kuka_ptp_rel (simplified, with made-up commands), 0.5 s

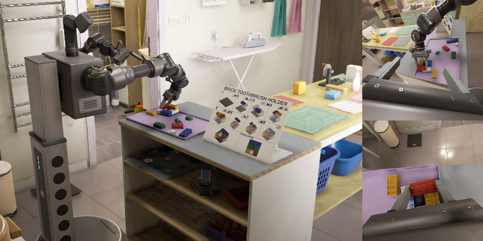R joints 97 -2 -132 53 -20 49 -110, 636 47 52, -16 55 -82, 96 28 0, 62. L joints 68 54 -36 132 -64 -4 -101, 506 167 291, 49 -75 -44, -85 -32 -42, 110. Torso joints 717. Base. Camera -842 -2090 870, 56 75 -33, 80 -60 0

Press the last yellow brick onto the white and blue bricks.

R: PTP_REL {A1 1.10, A2 0.39, A3 0.47, A4 1.03, A5 -0.35, A6 -0.04, A7 0.54}
R: GRIP(72.2)
L: PTP_REL {A1 -0.01, A2 0.02, A3 0.01, A4 0.07, A5 0.01, A6 -0.02, A7 0.04}
